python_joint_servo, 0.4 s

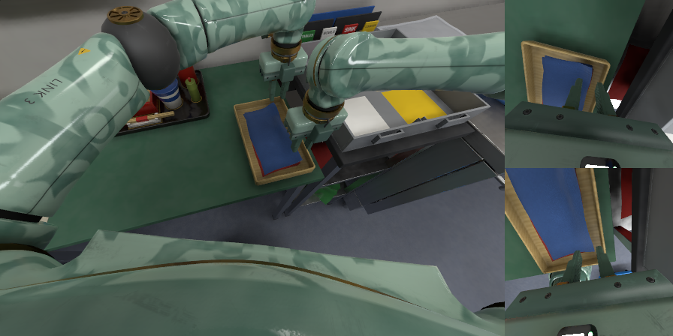R joints 107 32 -99 118 120 -99 96, 430 -97 74, 1 1 -100, 36 -93 -1, 27. L joints 102 -6 -93 47 124 -105 107, 607 -28 74, 0 0 -100, 37 -93 0, 25. Torso joints 229. Base. Head 6 64. Camera 176 6 440, 43 4 -90, 10 -100 0
right.servo_j([1.863, 0.554, -1.723, 2.066, 2.086, -1.722, 1.672])
right.gripper.move(0.027)
left.servo_j([1.775, -0.102, -1.629, 0.812, 2.169, -1.834, 1.867])
left.gripper.move(0.025)
torso.move(0.229)
base.move(0.000, 0.000, 0.000)
head.move(0.098, 1.120)

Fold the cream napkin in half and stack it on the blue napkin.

right.servo_j([1.937, 0.480, -1.710, 2.072, 2.168, -1.729, 1.746])
right.gripper.move(0.034)
left.servo_j([1.832, 0.024, -1.624, 1.017, 2.228, -1.879, 1.966])
left.gripper.move(0.035)
head.move(0.099, 1.118)
